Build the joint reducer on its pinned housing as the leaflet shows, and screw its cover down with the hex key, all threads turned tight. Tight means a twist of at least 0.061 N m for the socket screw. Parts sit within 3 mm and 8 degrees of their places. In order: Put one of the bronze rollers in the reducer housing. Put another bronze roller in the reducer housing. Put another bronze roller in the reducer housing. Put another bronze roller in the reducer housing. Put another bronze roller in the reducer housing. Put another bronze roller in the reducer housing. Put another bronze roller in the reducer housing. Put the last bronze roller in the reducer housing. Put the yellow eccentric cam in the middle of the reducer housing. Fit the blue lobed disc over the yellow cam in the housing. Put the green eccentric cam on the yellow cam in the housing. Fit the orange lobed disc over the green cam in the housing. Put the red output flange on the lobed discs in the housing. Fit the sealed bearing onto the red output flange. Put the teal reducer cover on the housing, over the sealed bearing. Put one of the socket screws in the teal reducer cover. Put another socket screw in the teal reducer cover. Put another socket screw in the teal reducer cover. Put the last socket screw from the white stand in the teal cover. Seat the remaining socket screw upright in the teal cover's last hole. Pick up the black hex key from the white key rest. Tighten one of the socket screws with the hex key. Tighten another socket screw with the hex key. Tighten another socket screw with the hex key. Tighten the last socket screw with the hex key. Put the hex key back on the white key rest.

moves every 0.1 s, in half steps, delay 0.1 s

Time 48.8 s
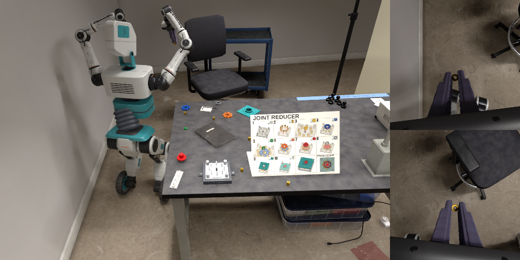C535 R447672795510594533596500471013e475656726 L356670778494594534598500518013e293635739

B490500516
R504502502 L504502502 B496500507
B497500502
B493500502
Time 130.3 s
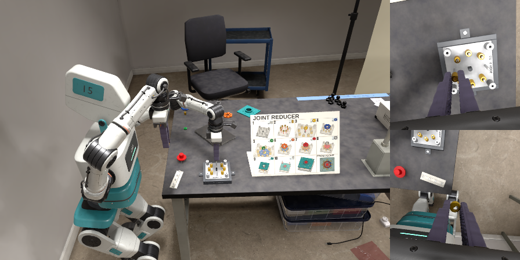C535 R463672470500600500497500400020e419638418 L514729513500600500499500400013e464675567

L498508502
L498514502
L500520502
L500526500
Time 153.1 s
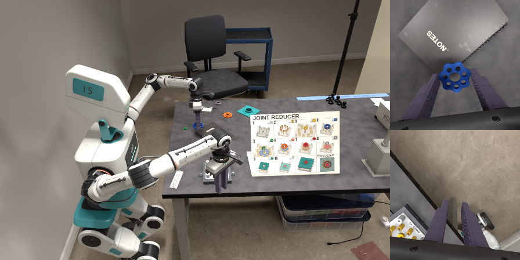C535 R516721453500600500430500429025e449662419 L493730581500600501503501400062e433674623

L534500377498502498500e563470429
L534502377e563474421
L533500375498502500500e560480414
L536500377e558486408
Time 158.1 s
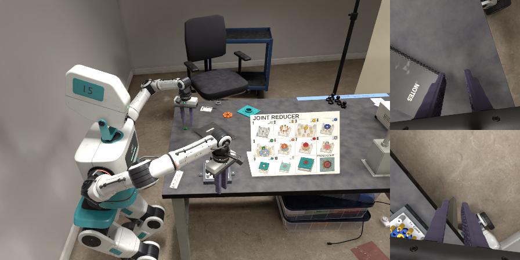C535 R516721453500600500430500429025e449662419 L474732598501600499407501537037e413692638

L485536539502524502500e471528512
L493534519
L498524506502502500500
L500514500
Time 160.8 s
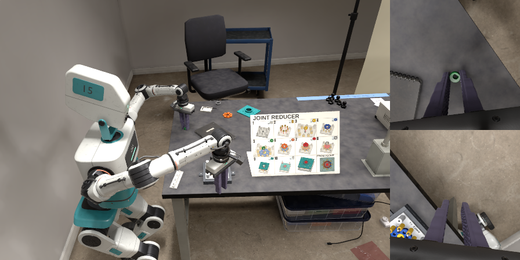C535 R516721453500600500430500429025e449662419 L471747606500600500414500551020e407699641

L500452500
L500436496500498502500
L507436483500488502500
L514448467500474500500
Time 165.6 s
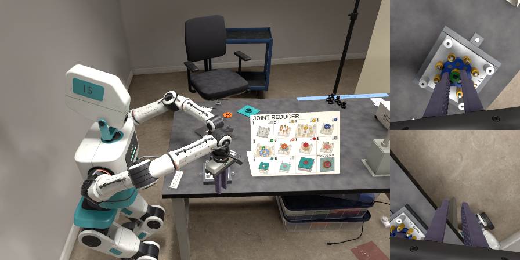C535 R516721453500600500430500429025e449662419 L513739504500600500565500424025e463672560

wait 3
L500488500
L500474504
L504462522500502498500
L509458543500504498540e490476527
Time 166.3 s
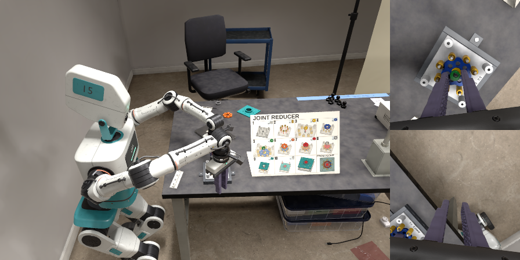C535 R516721453500600500430500429025e449662419 L513735505500600500565500424025e462670561

L515472577502506496540e490476553
L521490605506508496540e487486577
L525500623506510496540e488494585
L525502627506512494540e484498587
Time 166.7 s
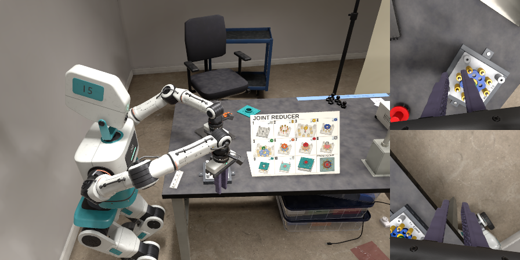C535 R516721453500600500430500429025e449662419 L517730524504600502561500421031e459666576

L525504629506512494537e480502584
L525502629506510494500e477506578
L527502628506510494500e477508572
L527500626506510494500e474510566
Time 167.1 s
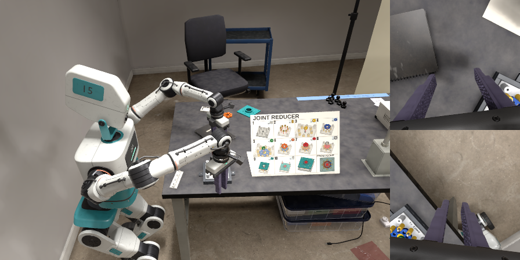C535 R516721453500600500430500429025e449662419 L522731553509599505554499416079e454668594

L525500627506510494500e474514560
L525500627506512494500e474516556
L527500626505512492500e475516550
L527500628503510492500e477516544
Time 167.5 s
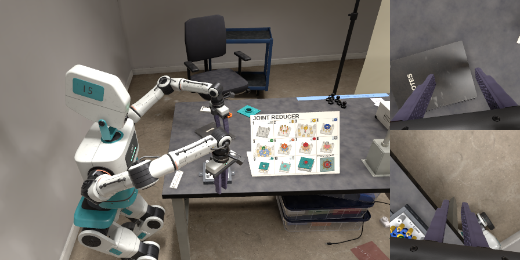C535 R516721453500600500430500429025e449662419 L528731581515599507546500411079e448671607

L525498629503510492500
L525498627505510492500
L527500626505510492500
L527502624504510494500
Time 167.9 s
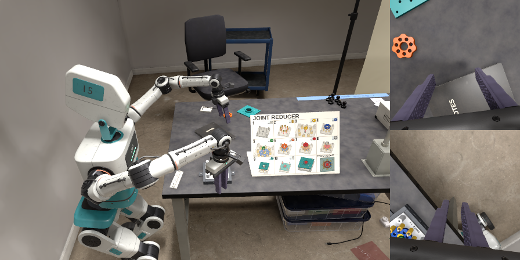C535 R516721453500600500430500429025e449662419 L533731610522597508538499408079e445676614

L526504618504510494500e508520499
L523508607503510492500e514518495
L517520579504508494500
L511534547504504496500
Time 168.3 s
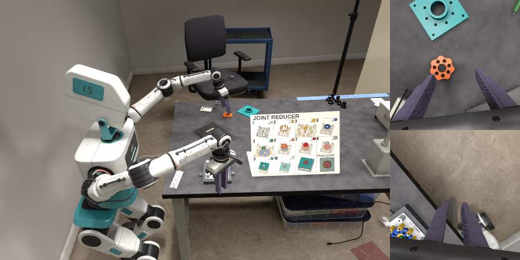C535 R516721453500600500430500429025e449662419 L538732635527596508531499405079e448682613

L507532520
L502524506
L502512500
L502504498
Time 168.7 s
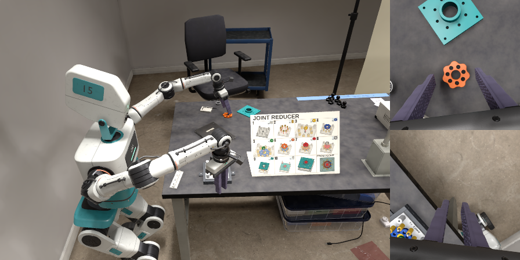C535 R516721453500600500430500429025e449662419 L539739639528596509530500405079e448684615

hold
hold
L500508500
L500518500
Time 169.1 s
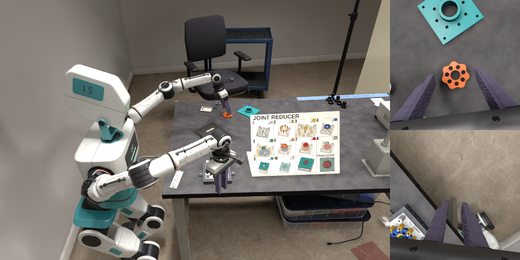C535 R516721453500600500430500429025e449662419 L539739639528596509530500405079e448684615

L502528502
L500532502
L500526500
L500516500
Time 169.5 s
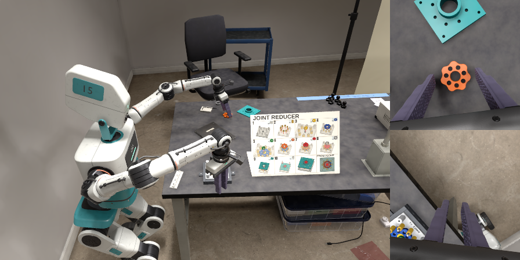C535 R516721453500600500430500429025e449662419 L539745639528596509530500405079e447687617

L500508500
hold
hold
L500500500500500500460
L500500500500500500460
L500500500500500500460
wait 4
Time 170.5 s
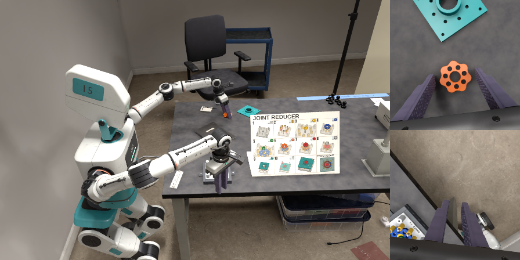C535 R516721453500600500430500429025e449662419 L539746639528596509530500405079e447687617

hold
L500500500500500500460
L500500500500500500490
L500500500500500500490
L500500500500500500490
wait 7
L500488500
L500472500
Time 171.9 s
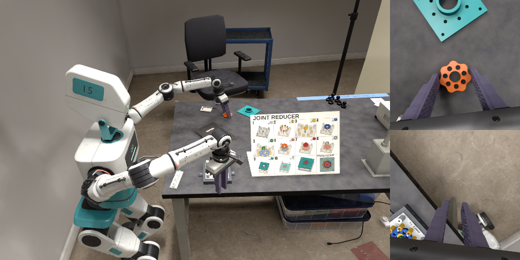C535 R516721453500600500430500429025e449662419 L539746639528596509530500405062e447687617

L500448498
L498432494
L494434474500502500500e495464488
L490450449500504500500
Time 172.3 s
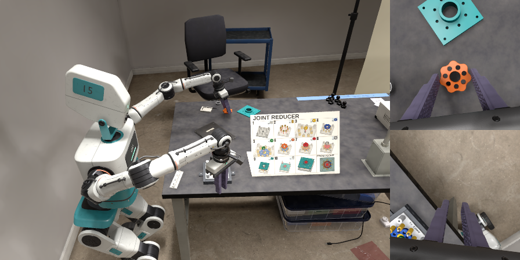C535 R516721453500600500430500429025e449662419 L539734638529595509530500405062e448681614

L484472417500506500500
L476492391500506502500
L474500380500508502500e477480512
L475504375498510500500e486480503
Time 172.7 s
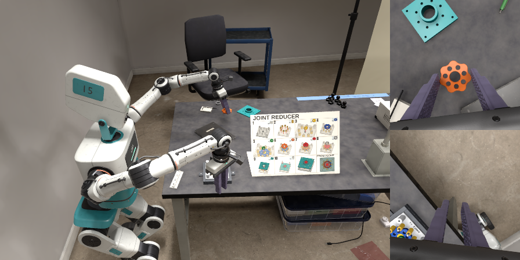C535 R516721453500600500430500429025e449662419 L535729618529595509526501403062e441676618

L475504371498510500500e496482494
L473504372498508502500e505484486
L475502371498508502500e512482477
L475502371498510500500e516480471
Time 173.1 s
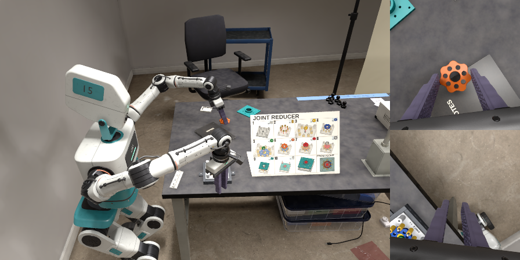C535 R516721453500600500430500429025e449662419 L530730590529595507519501402062e442672615

L475502371498510500500e519480463
L475500373498510502500e523480456
L475498373498510502500e526478448
L473500374498508500500e526480444
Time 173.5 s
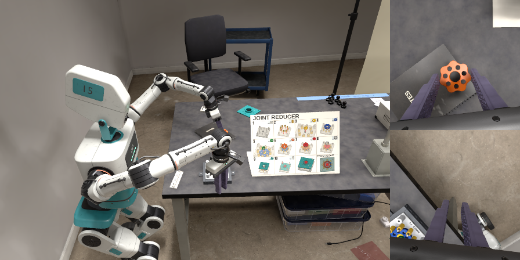C535 R516721453500600500430500429025e449662419 L524730561529596504512500401062e447667605

L473502374500508500500e526482438
L475500373500510500500e527484430
L475500373498510500500e525486424
L475500375498508500500e523490420
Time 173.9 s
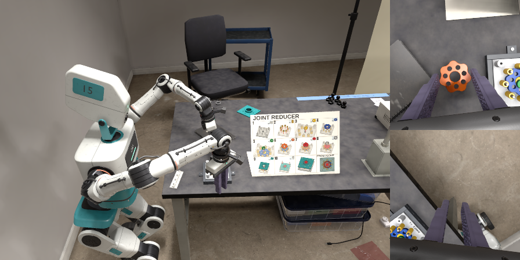C535 R516721453500600500430500429025e449662419 L519730533529596502505501400062e453663589

L476500381498508500500e519492421
L479502393498508500500e513496425
L485502423500506500500
L491502455500504498500
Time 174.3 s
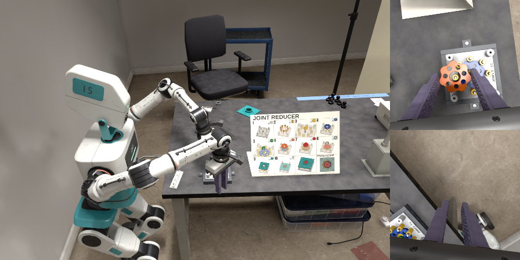C535 R516721453500600500430500429025e449662419 L514730508529596500500500400062e457662572

L497502480
hold
hold
hold
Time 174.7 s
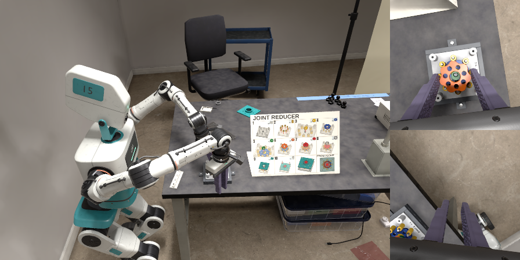C535 R516721453500600500430500429025e449662419 L513731504530595500499500400062e457662570

L500502500
L500504500
L500508500
L500510500
L500510500
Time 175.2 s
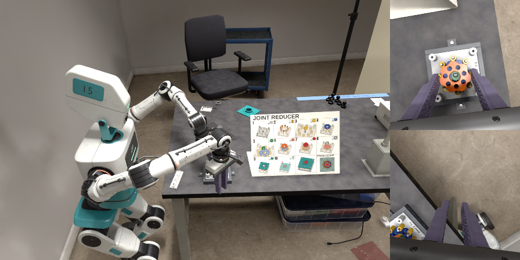C535 R516721453500600500430500429025e449662419 L513732504530595500499500400062e457663570

L500506500500500500510
L500504500500500500509
hold
hold
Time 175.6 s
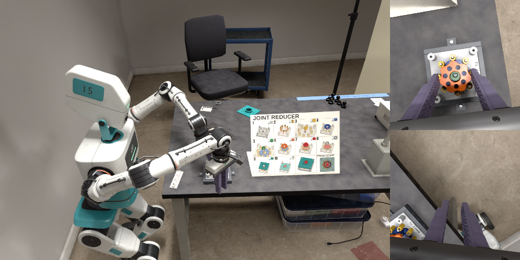C535 R516721453500600500430500429025e449662419 L513734504530595500499500400064e458663570

hold
hold
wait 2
L498492502500502500500
L490486507500504500500
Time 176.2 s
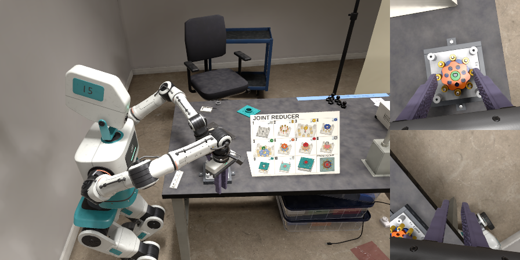C535 R516721453500600500430500429025e449662419 L513733504530595500498500400071e458663571

L471484520500512498500
L450486536500524496495
L431492551498534496500e467484597
L416500560498540496500
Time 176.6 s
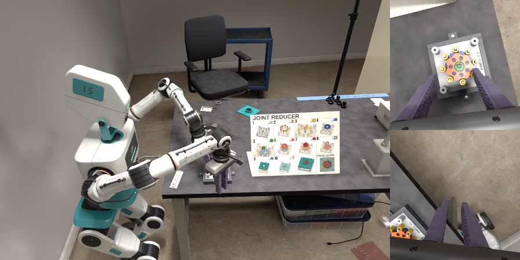C535 R516721453500600500430500429025e449662419 L505730510532595495485500401071e452660585

L408502564498542496500
L406502567500542496500
L406502565500544496500e437530611
L408502564498544496500e429540605
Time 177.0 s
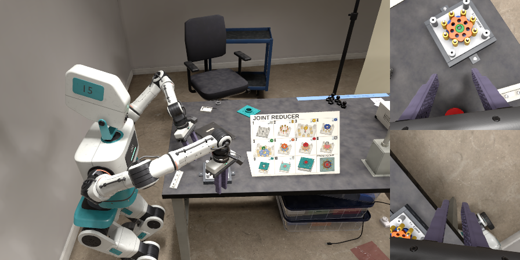C535 R516721453500600500430500429025e449662419 L485730524533593483454500411066e440664611

L414502560498540498500
L425504551498534498500
L448506534500524500500
L469506520500514502500
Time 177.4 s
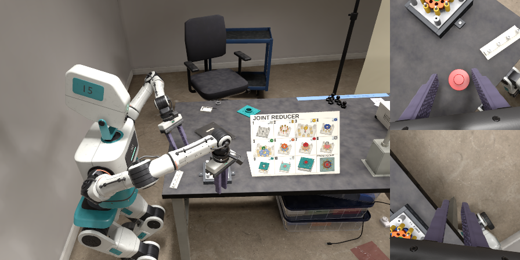C535 R516721453500600500430500429025e449662419 L467731536530591472431500427066e426675628

L487504509
hold
hold
hold
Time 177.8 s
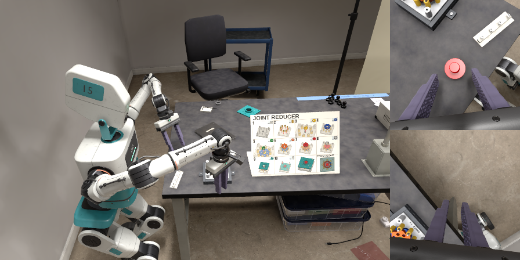C535 R516721453500600500430500429025e449662419 L465731538528591470428500430066e425677630

L506504494500500500474
L513508487
L519514481
L519520479
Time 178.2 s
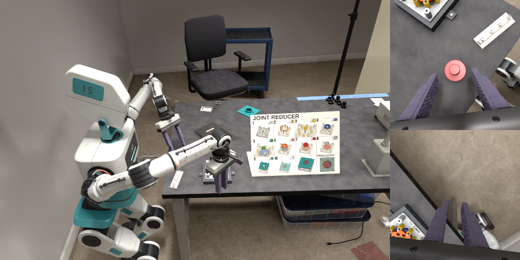C535 R516721453500600500430500429025e449662419 L467733536528591470428500430066e428676627

L515526487
L508528493
L502524498e502500498
L500514500e500500498
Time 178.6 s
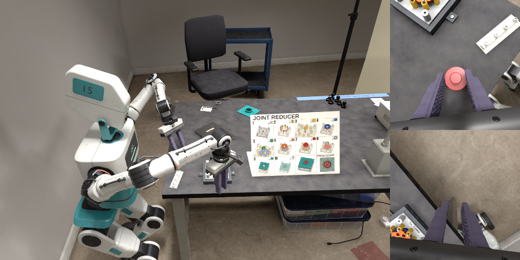C535 R516721453500600500430500429025e449662419 L469738533528591471428500430040e431676626

hold
hold
L500500500
L500500500500500500460
hold
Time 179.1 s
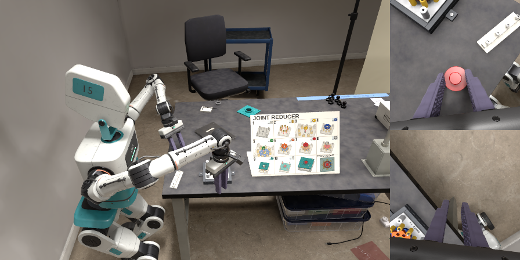C535 R516721453500600500430500429025e449662419 L469740533528591471428500430040e431676626

L500502500
hold
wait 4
L500490500
L500476500
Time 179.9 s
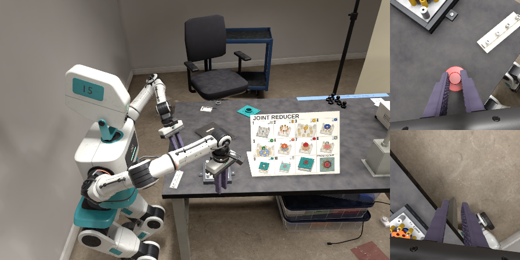C535 R516721453500600500430500429025e449662419 L469740533528591471428500430023e431676626

L500456500
L502440498
L513438491500498500500
L527446482500494500500e512464471
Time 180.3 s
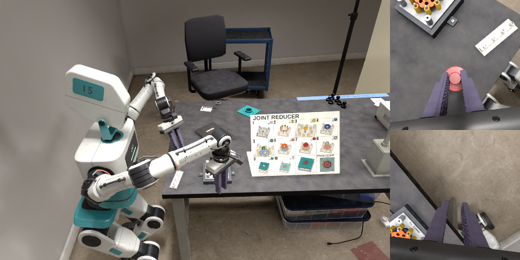C535 R516721453500600500430500429025e449662419 L470729533528591471428500430023e430672624

L552466466500490500500e527460456
L573486453500486498500
L588498442500484498500
L596502437500482498500
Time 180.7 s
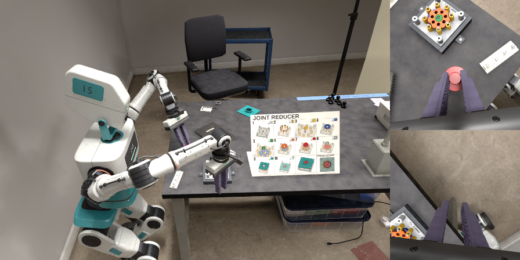C535 R516721453500600500430500429025e449662419 L482723525530592474435500424023e440665611

L598502437500480498500e554482414
L596502437498482498500e548488412
L590502442498484498500e542496417
L579502448498484496500
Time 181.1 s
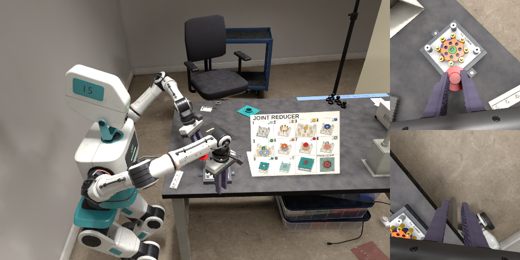C535 R516721453500600500430500429025e449662419 L503723511533592478446500416023e451662592

L556502464500488496500
L535504480500494498500
L517502491
hold
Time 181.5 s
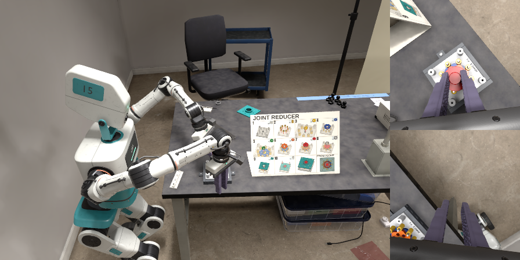C535 R516721453500600500430500429025e449662419 L514724504535592481452500412023e455663583

hold
hold
L500502502
L498504500
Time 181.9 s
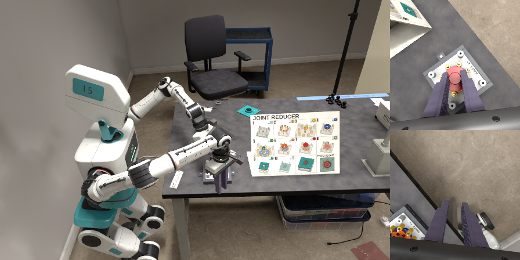C535 R516721453500600500430500429025e449662419 L515724504536591480452500412023e455663584

L498512500
L500518500
L500520500
L500520500
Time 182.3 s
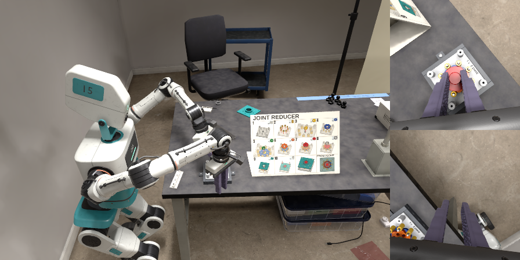C535 R516721453500600500430500429025e449662419 L514727504536591481452500412023e456664584

L500518500
L500516502
L500514502
L500512500
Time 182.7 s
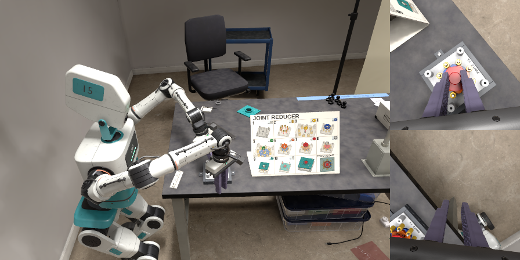C535 R516721453500600500430500429025e449662419 L514731504536591481452500412023e457666584

L500510498
L500506500500500500510
L500502500500500500505
hold
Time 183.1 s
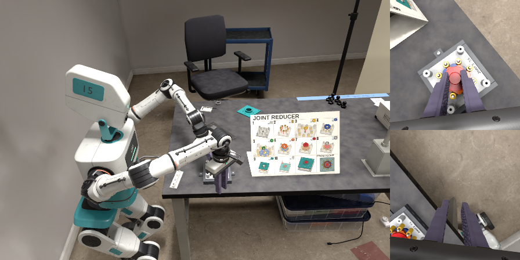C535 R516721453500600500430500429025e449662419 L514733504536591481452500412023e457667584

hold
hold
hold
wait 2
L500490500
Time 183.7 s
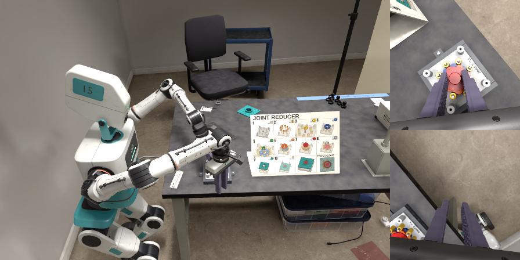C535 R516721453500600500430500429025e449662419 L514733504536591481452500412028e457667584

L498478504e492488503
L497468520e485484517
L495466544e480488535
L493474573e472498562
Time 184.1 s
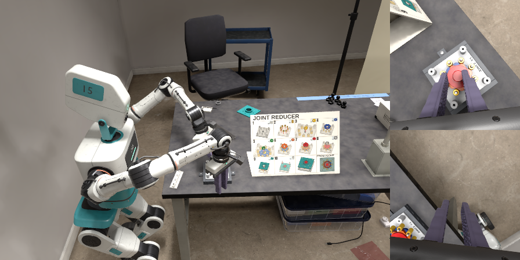C535 R516721453500600500430500429025e449662419 L514726509536591481452500412028e454664588

L491486597e466506583
L488492611e458514591
L488492615e452520590
L488492617e450526584
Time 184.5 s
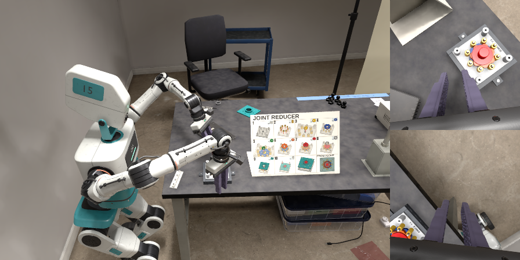C535 R516721453500600500430500429025e449662419 L511724532536591480452500412028e445667608

L488490617e445528578
L488492611e447528568
L489492599e454528553
L493494573e464520537
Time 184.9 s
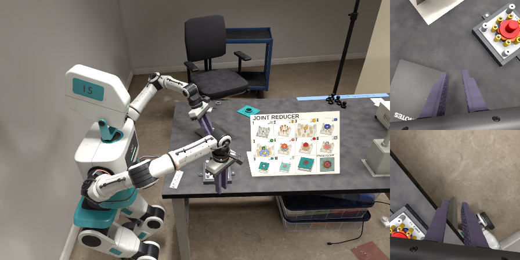C535 R516721453500600500430500429025e449662419 L508722557536591480452500412028e433674623

L497496544
L497498520
hold
L500500500
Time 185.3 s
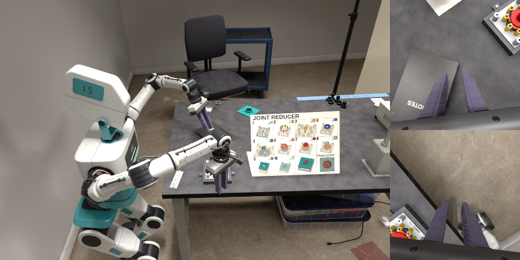C535 R516721453500600500430500429025e449662419 L508721563536591480452500412028e430675626

L502500500
hold
B499500496
B500500488
B500500479
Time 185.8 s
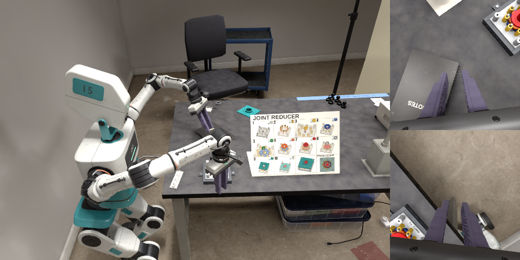C535 R515721452500600500429500430025e447662418 L508721562535591480451500413028e432675625

B501500472
R500500498 L500500498 B501500464
B501500457
R500500498 B500500450
